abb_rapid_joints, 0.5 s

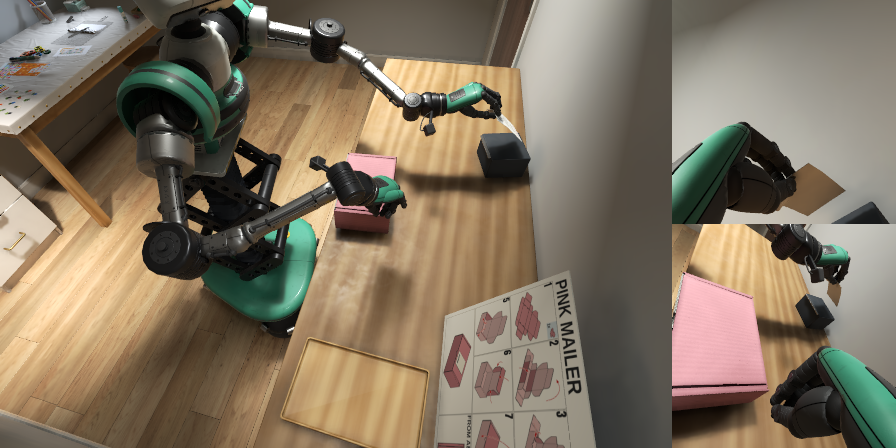R joints 33 66 -20 109 88 -67 -25, 491 -270 938, 4 5 -100, 65 76 6, 0, tips 15 41 124, 21 51 126, 4 49 125, -12 51 122, -28 90 109. L joints 85 10 -98 53 -21 -52 112, 798 39 989, 83 6 -55, -55 -3 -84, 0, tips 15 -43 124, 21 -54 125, 4 -54 125, -13 -48 121, -27 -51 109. Torso joints 243. Base. Camera 474 -821 1591, -9 61 -79, 100 8 -6
T_ROB_R: MoveAbsJ [32.8,66.0,-19.8,109.0,88.0,-66.5,-25.0], vmax, fine, tool0;
T_ROB_R: g_MoveTo 0.0;
T_ROB_R: Set_thumb [14.8,40.9,124.4];
T_ROB_R: Set_index [21.2,51.3,125.8];
T_ROB_R: Set_middle [3.6,49.4,124.8];
T_ROB_R: Set_ring [-12.2,50.9,121.8];
T_ROB_R: Set_little [-28.0,90.2,108.9];
T_ROB_L: MoveAbsJ [85.2,9.7,-98.0,53.1,-21.2,-51.6,112.3], vmax, fine, tool0;
T_ROB_L: g_MoveTo 0.0;
T_ROB_L: Set_thumb [15.4,-43.1,123.7];
T_ROB_L: Set_index [20.7,-54.0,124.9];
T_ROB_L: Set_middle [4.3,-53.8,124.9];
T_ROB_L: Set_ring [-12.6,-48.3,120.5];
T_ROB_L: Set_little [-27.3,-50.9,109.0];
Set_torso [242.8];
Set_base [0.0,0.0,0.0];

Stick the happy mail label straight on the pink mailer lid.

T_ROB_R: MoveAbsJ [32.8,66.1,-19.8,109.0,88.0,-66.5,-24.9], vmax, fine, tool0;
T_ROB_R: g_MoveTo 0.5;
T_ROB_R: Set_thumb [15.2,44.1,123.5];
T_ROB_R: Set_index [20.9,48.3,124.8];
T_ROB_R: Set_middle [3.7,48.7,124.5];
T_ROB_R: Set_ring [-12.2,51.4,121.7];
T_ROB_R: Set_little [-27.8,90.4,109.0];
T_ROB_L: MoveAbsJ [84.8,12.8,-97.6,61.9,-21.0,-56.4,110.2], vmax, fine, tool0;
T_ROB_L: Set_thumb [16.3,-55.1,119.2];
T_ROB_L: Set_index [20.3,-47.1,122.2];
T_ROB_L: Set_middle [4.6,-50.3,123.4];
T_ROB_L: Set_ring [-12.5,-48.1,120.4];
T_ROB_L: Set_little [-27.3,-51.3,109.0];
